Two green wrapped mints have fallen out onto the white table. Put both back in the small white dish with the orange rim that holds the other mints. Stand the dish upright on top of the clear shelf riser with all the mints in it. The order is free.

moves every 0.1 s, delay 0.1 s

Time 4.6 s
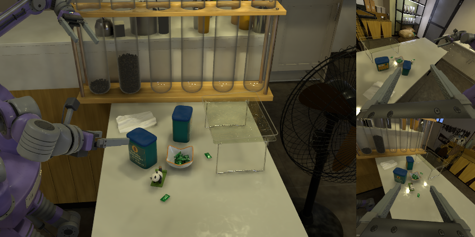C533 R457641447547551572587490451080e355613475 L419618562557543430439465429080e315618535

hold
R501502501498499500500
R504506503496497499500
R508512505492494499500
R511517507488491498500
R513519508486489498500
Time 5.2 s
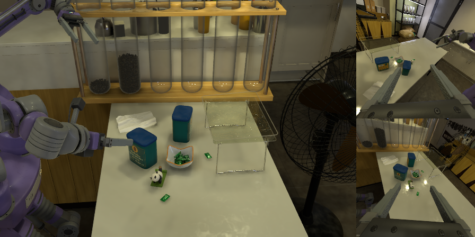C533 R460646449541558570590484460080e357613474 L419618562557543430439465429080e315618535

R514520509486488498500
R513521509486489498500
R513521508485489498500
R513521508485489498500
R514521508485489498496
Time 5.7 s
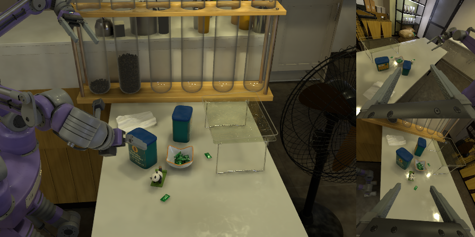C533 R468658454529575559595473487080e362614472 L419618562557543430439465429080e315618535

R514521508485489498500
R514520508485489498493
R514520508486489498500
R514521507486489498497
R514521507485489497500
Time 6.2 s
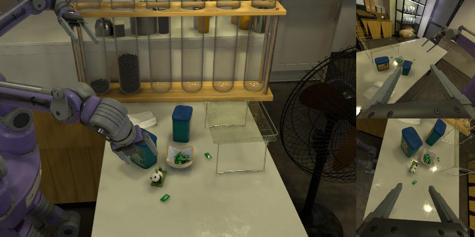C533 R476669458522588542594470516070e367616472 L419618562557543430439465429080e315618535

R515520508485489497497
R515520508485489498500
R514520507485489498497
R514521507486488498500
R514521507486489498497
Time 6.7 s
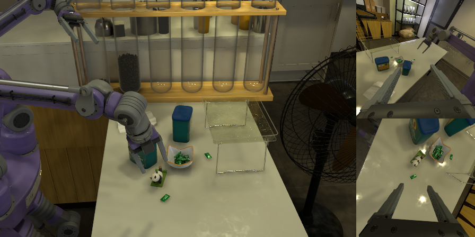C533 R484681462519596520586474544064e371617474 L419618562557543430439465429080e315618535

R512522506485489498500
R510523505485489498497
R509524504485489498500
R507525503486489498497
R506525503486488498500
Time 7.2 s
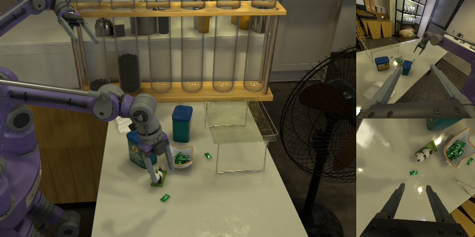C533 R489694465521598497573487567055e374618476 L419618562557543430439465429080e315618535

R504525502485489498500
R502523501487490498500
R500520501490492498500
R500515500494496499500
R500510500
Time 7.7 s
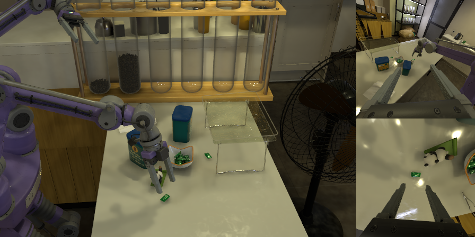C533 R490705465526595480561500579055e374619478 L419618562557543430439465429080e315618535

R500505500
R500502500
hold
hold
R500501500500499500497
R501509499
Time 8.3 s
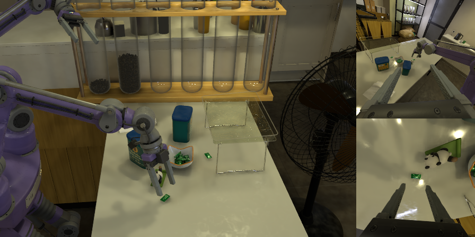C533 R490707465526595480561500579055e375619478 L419618562557543430439465429080e315618535

R501517498500500500500
R500520499500501500496
R500518500500500500492
R500514500500500500500
R500510500500500500497
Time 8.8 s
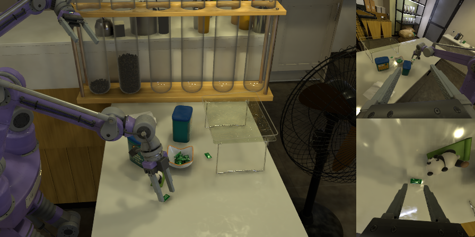C533 R490716465526595480560500580044e378620478 L419618562557543430439465429080e315618535

R500506500
R500504500
R500503500
hold
hold
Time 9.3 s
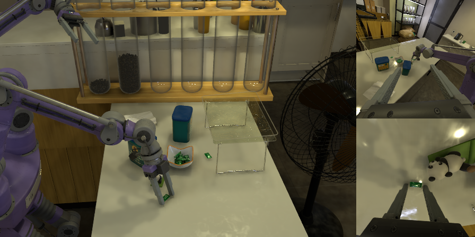C533 R490718465526594480561500580041e378621478 L419618562557543430439465429080e315618535

R500502500500500501496
R500501500500500501489
hold
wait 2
R501495498500497500500
R503489498500494500500
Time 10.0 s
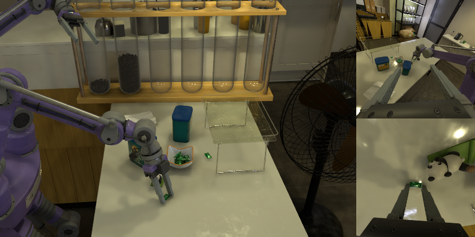C533 R491717465526595481560500580032e378621478 L419618562557543430439465429080e315618535

R506481502501489500500
R510475507501485499500
R511474513501483499500
R509476519501483499500
R507479524501483499500
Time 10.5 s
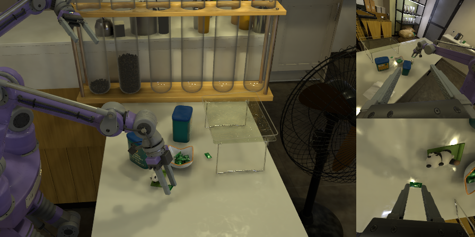C533 R495706469531595489538498592032e375619478 L419618562557543430439465429080e315618535

R506481526501482499500
R505483527501482499500
R504485529502483499500
R503487530502483499500
R503488530501483499500
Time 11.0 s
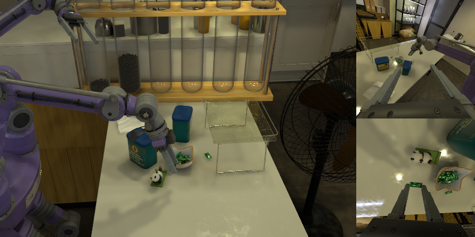C533 R498696484534594502506495600032e374619479 L419618562557543430439465429080e315618535

R503490531501483499500
R503492531502483499500
R502495531502482499500
R502498531502482500500
R503505530501483500500
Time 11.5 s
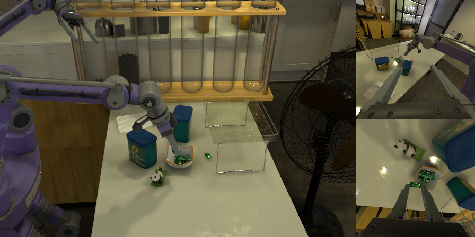C533 R499692501532593515473494596032e377620481 L419618562557543430439465429080e315618535

R503513526501484499500
R502518517502487499500
R501518509501490500500
R500514503501494500500
R500508501
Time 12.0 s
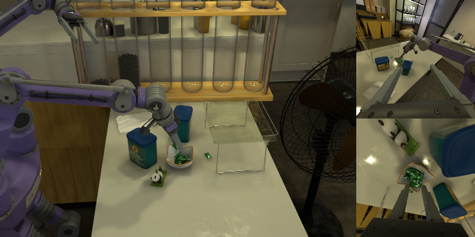C533 R500698510528593524451492587032e381622482 L419618562557543430439465429080e315618535

R500503500
R500501500
hold
hold
R500512500
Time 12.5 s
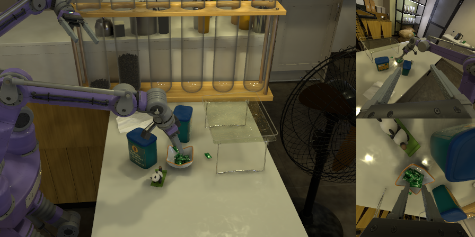C533 R500701511528593525449492586032e382623482 L419618562557543430439465429080e315618535

R500522500
R500521500
R500514500499500500510
R500507500
R500502500500500500500
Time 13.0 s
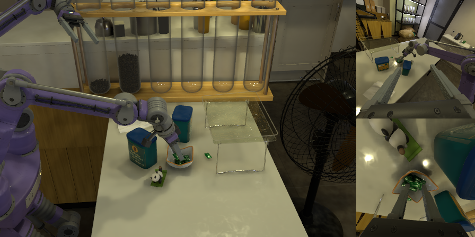C533 R500709511528593525449492586033e384624483 L419618562557543430439465429080e315618535

hold
hold
hold
hold
R501495501500500499500
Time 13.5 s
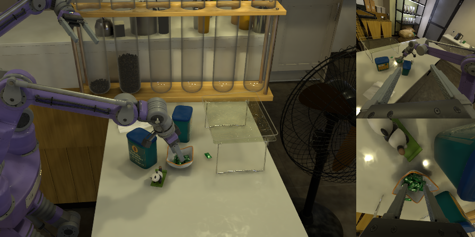C533 R500709511528593525449492586042e384624483 L419618562557543430439465429080e315618535

R505489502500501498503
R518481507501505493500
R531475512502508489509
R539480515502509487500
R542491514501509487503
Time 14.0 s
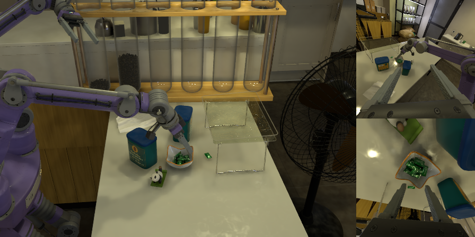C533 R512700515543587523457497590051e385625484 L419618562557543430439465429080e315618535

R532502511501507490500
R519508507501504494500
R509508503
R504506501
hold
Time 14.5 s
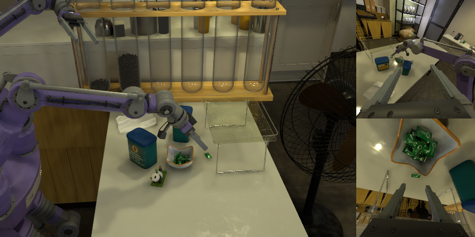C533 R522702519553582521464500593054e390628486 L419618562557543430439465429080e315618535

hold
hold
R505512502500499500497
R510525504500498500500
R513529504
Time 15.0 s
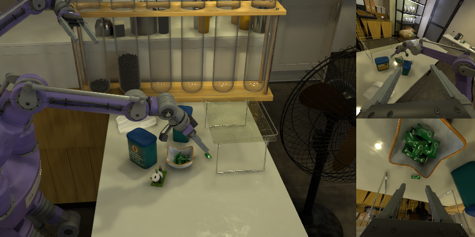C533 R524706519553582521463500593051e391629487 L419618562557543430439465429080e315618535

R512525504500500500493
R509518504
R505511503500500500497
R503506501
R502504501
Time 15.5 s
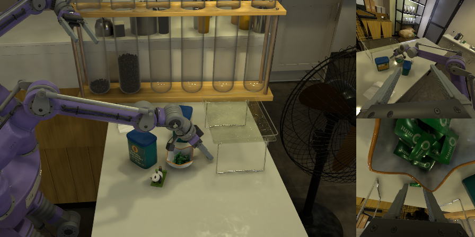C533 R529716521553582522462500593041e398636488 L419618562557543430439465429080e315618535

R501503500
hold
hold
R501502500500500500489
hold
hold
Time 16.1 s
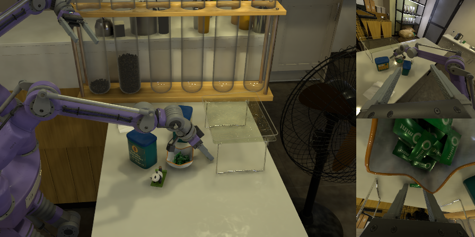C533 R529717521553582522462500593033e399636488 L419618562557543430439465429080e315618535

hold
hold
hold
R499495499
R496487496
R492474490501498502500
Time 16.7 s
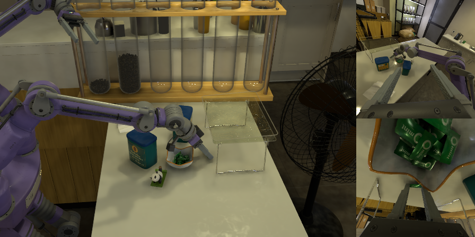C533 R529714520553582522462500593032e397635488 L420618562557543430439465429080e315618535

R487465485502496505500
R480465484503495508500
R473470487505494510500
R466481491505493511500
R462492497505493510500
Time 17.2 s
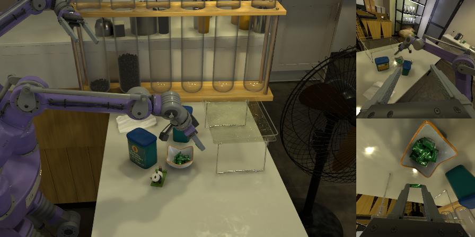C533 R518699514540587531455489589032e392630484 L419618562557543430439465429080e315618535

R467500501504495507500
R476504503502497504500
R487504502
R496502501500499501500
hold
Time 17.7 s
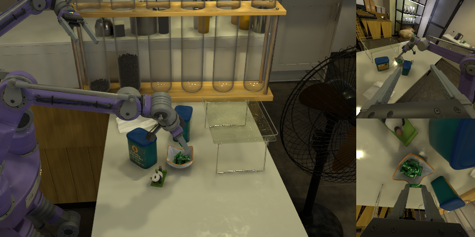C533 R505699514529588537450481585032e385625482 L419618562557543430439465429080e315618535

R501501500
hold
hold
R500511499
R500522499
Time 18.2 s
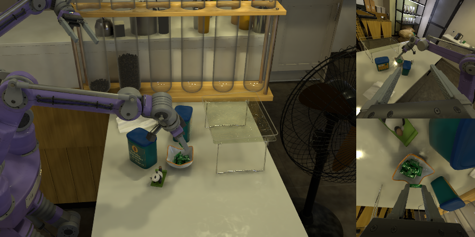C533 R505701514529588537450481585032e386625482 L419618562557543430439465429080e315618535

R501521499
R500514500500500500510
R500507500
R500502500
hold
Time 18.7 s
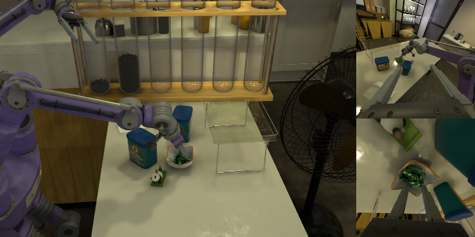C533 R505708514529588537450481585042e387626482 L419618562557543430439465429080e315618535

hold
hold
R500493499503499502500
R501485496506498503496
R504480486510496505500
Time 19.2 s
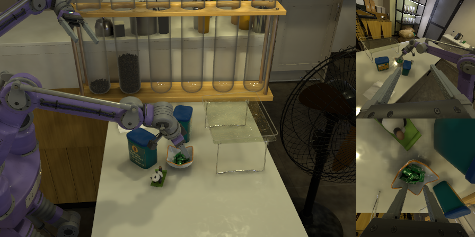C533 R505705513526587541450476583042e388627481 L419618562557543430439465429080e315618535

R506478477514494507487
R507487468516493508500
R507500466516493507495
R506509472513494505500
R504513482509496504500
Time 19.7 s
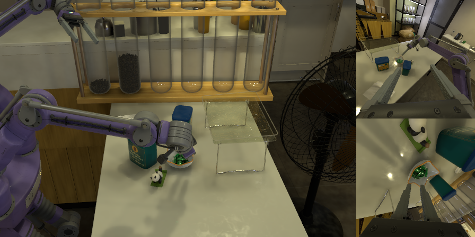C533 R509701498510575565445450567024e401638471 L419618562557543430439465429080e315618535

R501509492505498503500
R500504498
hold
hold
hold
R501505505500499500500
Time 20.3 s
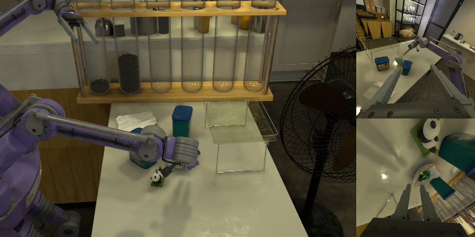C533 R509703496507573568445445563024e404641469 L419618562557543430439465429080e315618535

R502510510
R502513512
R501514512
R501511510
R501507507
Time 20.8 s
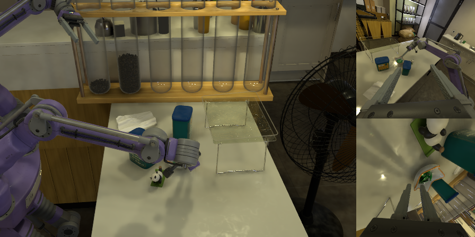C533 R510709501506573569445445563024e405643471 L419618562557543430439465429080e315618535

R500503503
hold
hold
R500500500500500500476
hold
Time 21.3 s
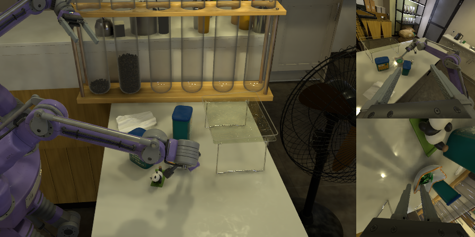C533 R510710502506573569445445563024e405643472 L419618562557543430439465429080e315618535

hold
hold
hold
hold
hold
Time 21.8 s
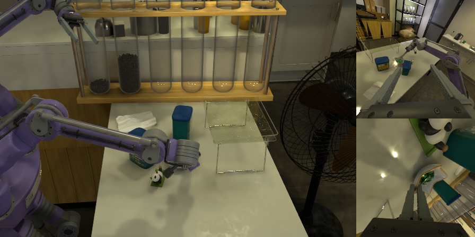C533 R510710502506573569445445563007e405643472 L419618562557543430439465429080e315618535

hold
R500496500500501500500
R500490500500503500500
R499482500500507500500
R498474500500511500500
R496466501500515500500
R494461502501518500500
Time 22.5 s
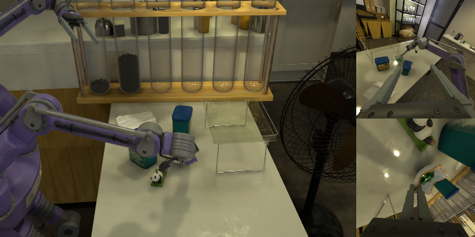C533 R510701502515573567454446570007e397634473 L419618562557543430439465429080e315618535

R494459503501518500500
R495459504500518500500
R498460507500519500500
R502460509500519500500
R509462511500518500500
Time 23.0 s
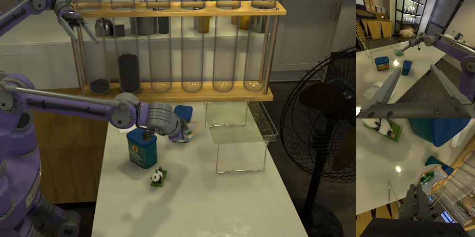C533 R507679505538573557481446582007e380621477 L419618562557543430439465429080e315618535

R516465513501518499500
R522469513501519499500
R527472513500519500500
R531476514500519500500
R534481513500519499500
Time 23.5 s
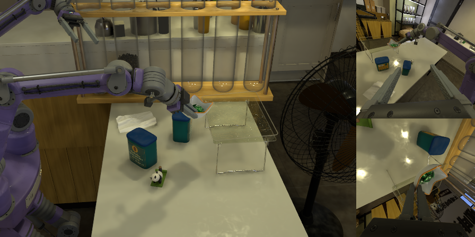C533 R518661512555573540511446583007e383623481 L419618562557543430439465429080e315618535

R536487512501518499500
R537494511501518499500
R536506509500519499500
R531516508500518499500
R520522505500514500500
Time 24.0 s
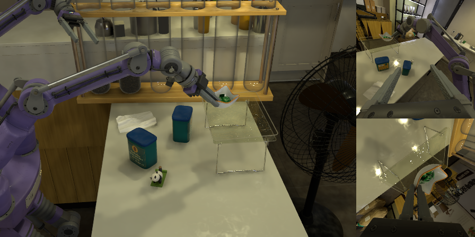C533 R538659518566573518539446574007e401638489 L419618562557543430439465429080e315618535

R510524502500510500500
R503517500500506500500
R500509500
R500504500
hold
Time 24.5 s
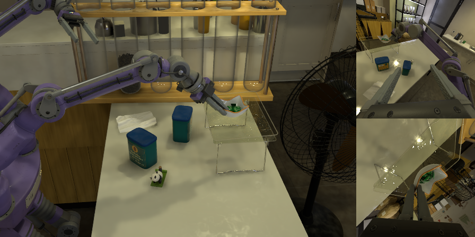C533 R542667519568573509549446569007e401639491 L419618562557543430439465429080e315618535

hold
hold
R500509500502500502500
R501518499502500505500
R502517499501500504500
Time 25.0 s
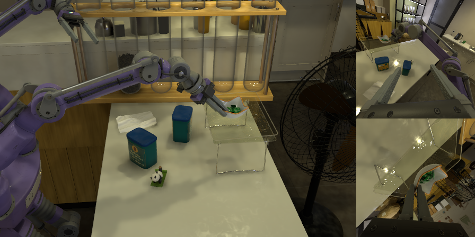C533 R542671518566575511550446568007e403641491 L419618562557543430439465429080e315618535

R501512500
R499508500
R499504500
hold
hold
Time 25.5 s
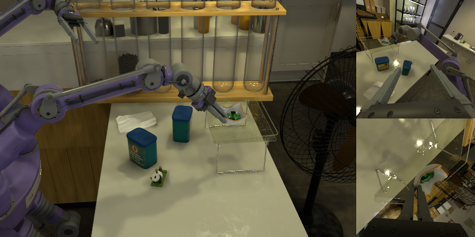C533 R542675518565575511551446567007e402640490 L419618562557543430439465429080e315618535

R501503500499500502517
hold
hold
hold
R500500500
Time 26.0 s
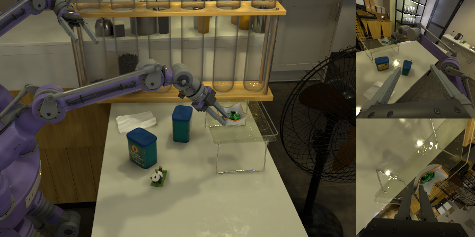C533 R543676518564576511551447567023e403641490 L419618562557543430439465429080e315618535

hold
R498498500
R492490498
R484481497500500500505
R478475496
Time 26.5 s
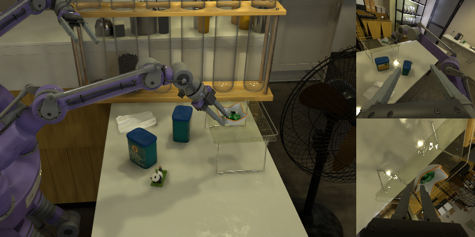C533 R540673518564576511552448568024e399637490 L420618562557543430439465429080e315618535

R475472496500500500520
R472471495
R470471495500500500513
R474476495
R481482496
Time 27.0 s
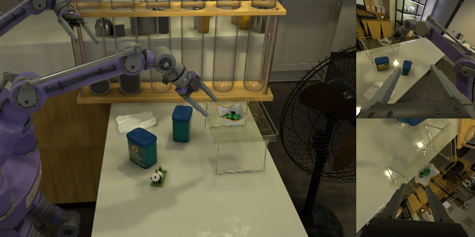C533 R527659516564576511551447568056e388627487 L419618562557543430439465429080e315618535

R491491498
R498498500
hold
hold
hold
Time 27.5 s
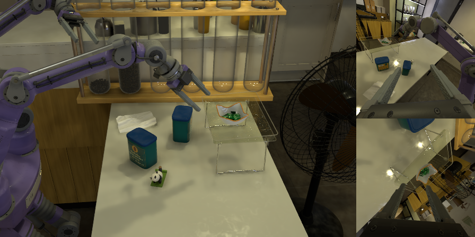C533 R522654515564576511551447568056e383624486 L419618562557543430439465429080e315618535

hold
R500500500
hold
hold
hold
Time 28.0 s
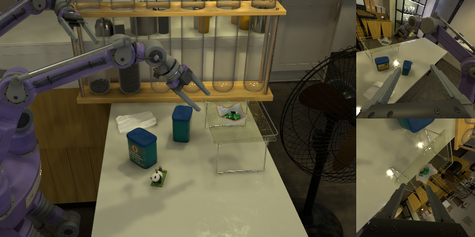C533 R522654515564576511551447568056e383624486 L419618562557543430439465429080e315618535

hold
hold
hold
hold
hold
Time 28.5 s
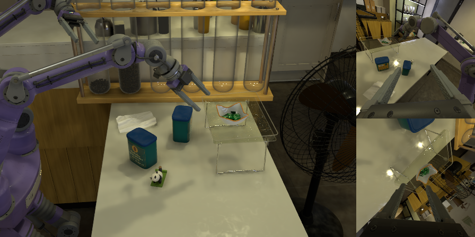C533 R522654515564576511551447568056e383624486 L419618562557543430439465429080e315618535

done
